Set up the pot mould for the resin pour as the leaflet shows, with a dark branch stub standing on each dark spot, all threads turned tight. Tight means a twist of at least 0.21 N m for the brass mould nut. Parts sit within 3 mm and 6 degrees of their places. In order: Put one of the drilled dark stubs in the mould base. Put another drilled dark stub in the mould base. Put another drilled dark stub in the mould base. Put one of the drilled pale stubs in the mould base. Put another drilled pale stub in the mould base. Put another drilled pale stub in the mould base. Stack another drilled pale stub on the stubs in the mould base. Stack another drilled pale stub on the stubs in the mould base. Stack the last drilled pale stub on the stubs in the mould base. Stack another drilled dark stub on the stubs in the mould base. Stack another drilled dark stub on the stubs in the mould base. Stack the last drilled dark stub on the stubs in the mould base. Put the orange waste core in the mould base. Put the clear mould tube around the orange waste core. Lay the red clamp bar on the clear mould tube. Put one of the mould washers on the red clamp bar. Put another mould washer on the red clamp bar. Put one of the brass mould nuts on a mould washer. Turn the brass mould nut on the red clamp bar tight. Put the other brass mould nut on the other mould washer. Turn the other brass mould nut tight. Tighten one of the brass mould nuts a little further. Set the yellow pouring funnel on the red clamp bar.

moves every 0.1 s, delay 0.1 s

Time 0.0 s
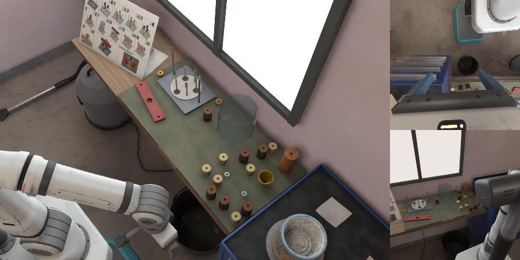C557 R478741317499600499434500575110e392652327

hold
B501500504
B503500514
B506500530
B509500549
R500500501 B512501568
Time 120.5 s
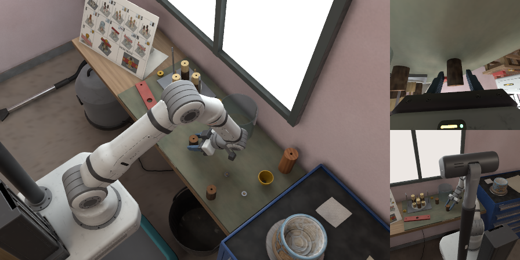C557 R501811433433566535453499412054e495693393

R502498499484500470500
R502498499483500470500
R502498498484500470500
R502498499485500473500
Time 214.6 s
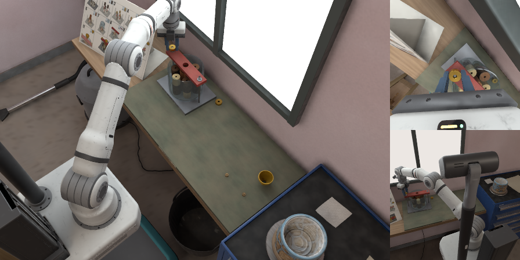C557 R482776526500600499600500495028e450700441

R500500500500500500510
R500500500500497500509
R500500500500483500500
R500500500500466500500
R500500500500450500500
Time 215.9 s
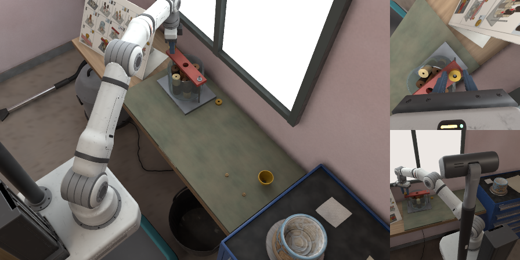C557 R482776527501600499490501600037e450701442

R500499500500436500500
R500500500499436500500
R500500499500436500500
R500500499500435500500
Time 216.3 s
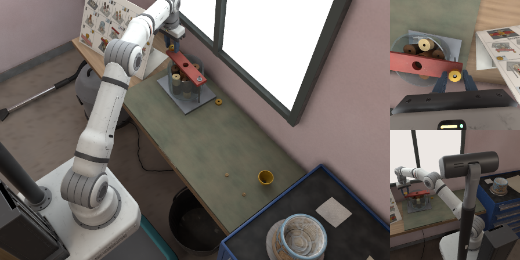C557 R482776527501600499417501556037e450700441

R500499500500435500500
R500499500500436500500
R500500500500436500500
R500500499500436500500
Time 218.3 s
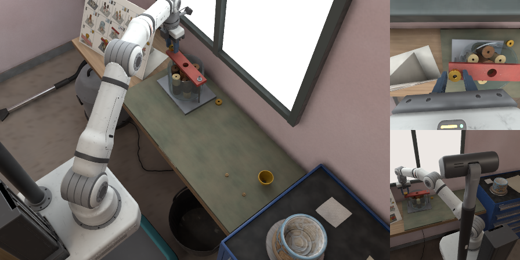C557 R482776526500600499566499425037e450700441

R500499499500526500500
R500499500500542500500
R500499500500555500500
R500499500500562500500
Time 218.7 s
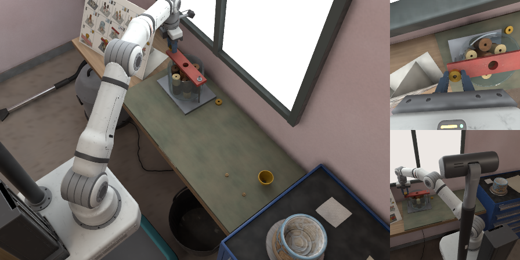C557 R482776526500600499540499408029e450700441

R500499500500564500500
R500499500500564500500
R500499500500564500500
R500500500500565500500
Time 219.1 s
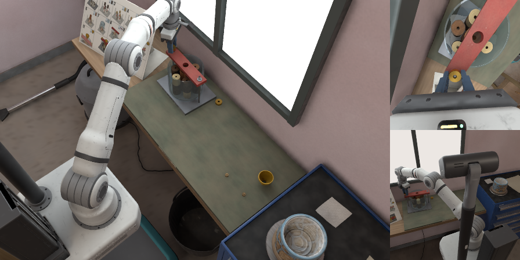C557 R482776526501600499456500410028e450700441

R500500500500565500500
R500500500500564500500
R500500500500564500500
R500500500500564500500
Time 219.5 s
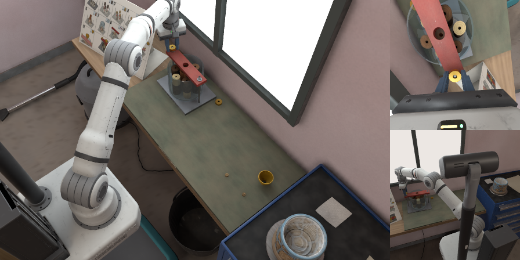C557 R482776526501600499403501477028e450700441

R500500500500565500500
R500500500500556500500
R500500500500540500500
R500499500500527500500
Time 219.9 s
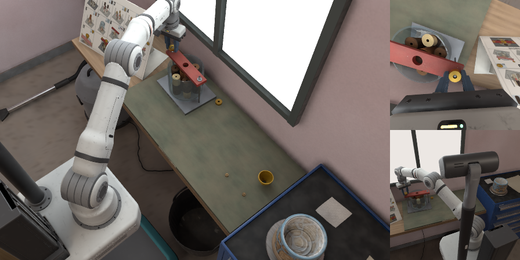C557 R482776526501600499419501558028e450700441

R500499500500522500500
R500499500500521500500
R500499500500521500500
R500500500500530500500
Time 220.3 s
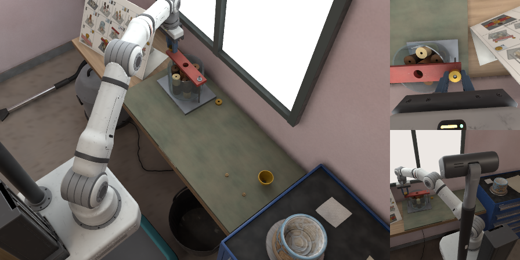C557 R482776526501600499441501580028e450700442

R500500500500546500500
R500500500500558500500
R500500500500563500500
R500500500500564500500
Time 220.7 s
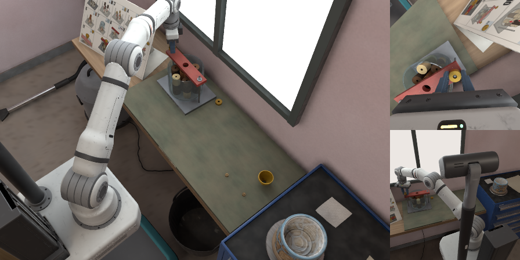C557 R482776526500600499497501600028e450701442

R500500500500565500500
R500500500500565500500
R500500500500564500500
R500500500500560500500
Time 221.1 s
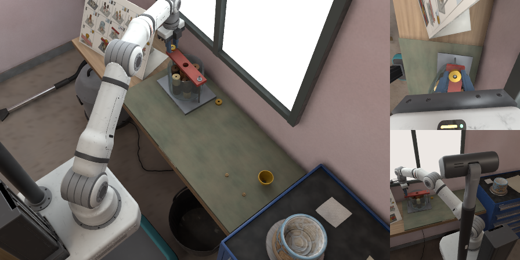C557 R482776526500600499576501565028e450701442

R500500500500553500500
R500500500500539500500
R500500500500520500500
hold
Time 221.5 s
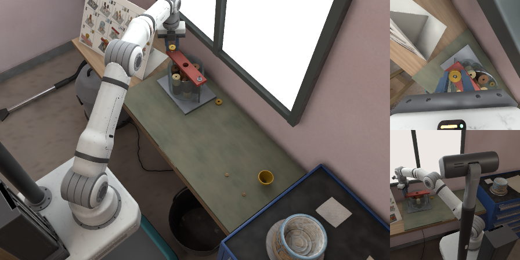C557 R482776527500600499600500499028e450701441

hold
R500500500500499500510
R500500500500497500508
R500500500500484500500
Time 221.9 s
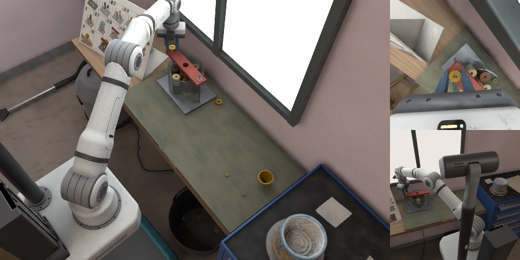C557 R482776527500600499600500494031e450701441

R500499500500468500500
R500499499500453500500
R500499499500445500500
R500500500500441500500
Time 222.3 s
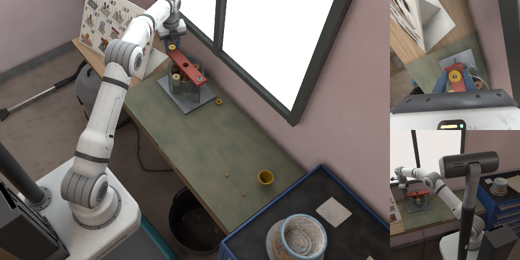C557 R482776527500600499595500531036e450701441

R500500500500441500500
R499500500500440500500
R500499500500440500500
R500499500500440500500
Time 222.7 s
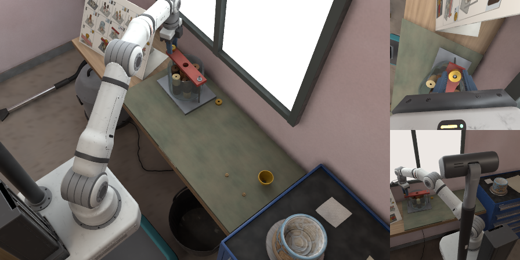C557 R482776526500600499533501595036e450701441

R500500500500440500500
R500500499500440500500
R500500499500440500500
R500500500500440500500
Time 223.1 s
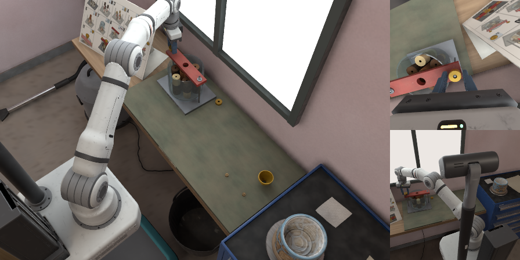C557 R482776527501600499462501592036e450700441

R500500500500440500500
R500500500500440500500
R500499500500440500500
R500499500500440500500
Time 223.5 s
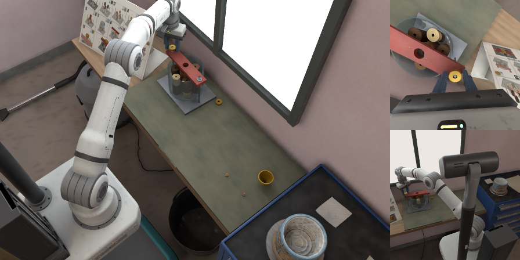C557 R482776526500600499403501524036e450700441

R500500500500441500500
R500500500500441500500
R500500500500440500500
R500500500500440500500
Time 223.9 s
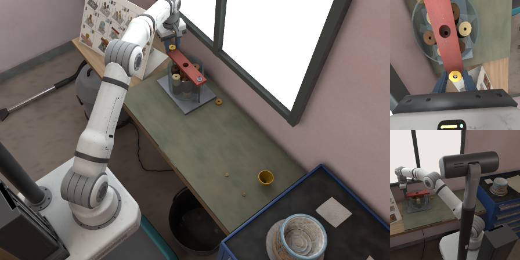C557 R482776527500600499416500446036e450700441

R499500499500441500500
R499499499500447500500
R500499500500456500500
R500499500500473500500
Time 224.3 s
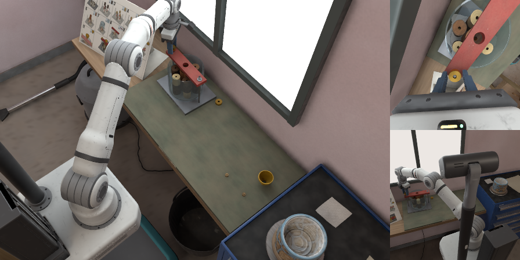C557 R482776526500600499477499403036e450700441

R500500500
hold
hold
R500500500501501500484
R500500500501503500500
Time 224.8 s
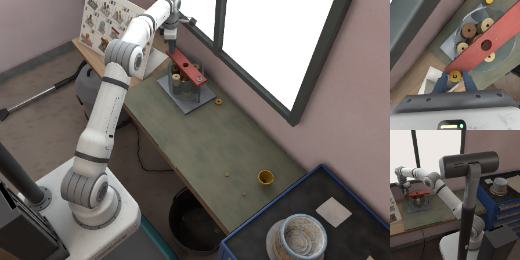C557 R482776526500600499493499400036e450701442

R500500500500516500500
R500500500500532500500
R500500500500546500500
R500500500500555500500
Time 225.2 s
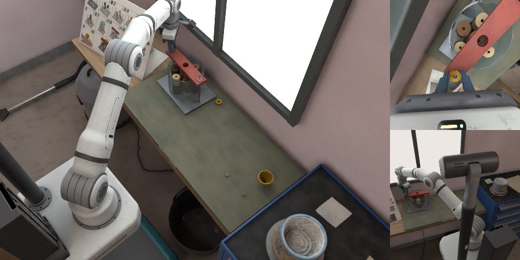C557 R482776526500600500473500404029e450700441

R500500500499559500500
R500500500500560500500
R500500500500560500500
R500500500500560500500
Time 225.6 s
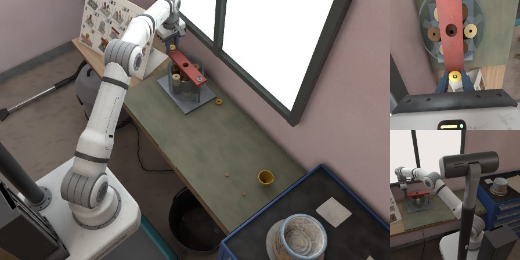C557 R482776526501600499413500451029e450700441

R500500500500560500500
R500500500500560500500
R500500500500560500500
R500500500500560500500
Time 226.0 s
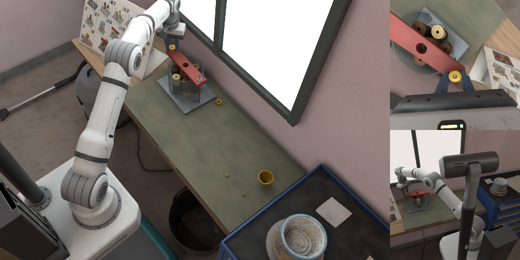C557 R482776526501600499402501521029e450700441

R500500500500560500500
R500500500500560500500
R500500500500560500500
R500500500500560500500
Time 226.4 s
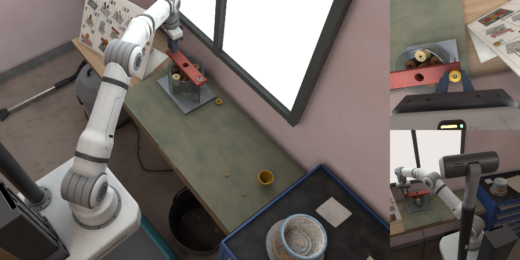C557 R482776526501600499458501591029e450700441

R500500500500560500500
R500500500500560500500
R500500500500560500500
R500500500500560500500
